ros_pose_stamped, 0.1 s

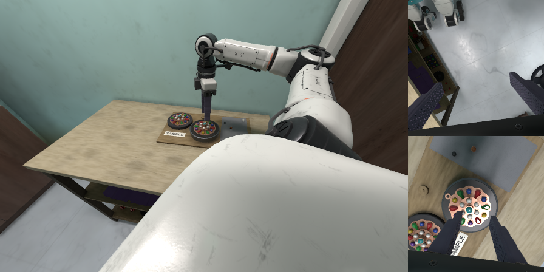R 353 -525 141, 1 0 -100, -64 76 0, 52. L 417 308 455, 0 0 -100, 0 100 0, 128. Base. Head -61 43. Camera 110 -73 485, 36 -64 -68, -87 -49 0
right_pose: {position: {x: 0.3533, y: -0.5251, z: 0.1414}, orientation: {x: -0.343, y: 0.939, z: 0.000, w: 0.003}}
right_gripper: {position: 0.0524}
left_pose: {position: {x: 0.4168, y: 0.3078, z: 0.4549}, orientation: {x: 0.000, y: -1.000, z: 0.000, w: 0.000}}
left_gripper: {position: 0.1280}
base: {forward: 0.0000, left: 0.0000, turn_left: 0.000}
head: {pan: -1.063, tilt: 0.749}

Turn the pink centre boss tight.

right_pose: {position: {x: 0.3394, y: -0.5123, z: 0.1714}, orientation: {x: -0.343, y: 0.939, z: 0.000, w: -0.002}}
right_gripper: {position: 0.0924}
left_pose: {position: {x: 0.4167, y: 0.3079, z: 0.4549}, orientation: {x: 0.000, y: -1.000, z: 0.000, w: 0.000}}
base: {forward: -0.0001, left: 0.0000, turn_left: 0.000}
